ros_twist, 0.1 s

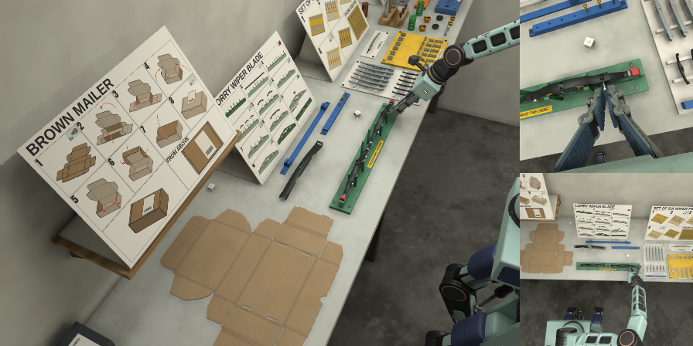R 462 -393 904, 50 1 -86, 1 -100 0, 7. Base. Camera 257 858 1926, 35 -58 -73, -89 -45 -7

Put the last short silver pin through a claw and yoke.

twist: {linear: {x: 0.007, y: 0.000, z: 0.000}, angular: {x: 0.00, y: 0.00, z: 0.00}}
gripper: {position: 0.000}
cmd_vel: {linear: {x: 0.000, y: 0.000}, angular: {z: 0.00}}
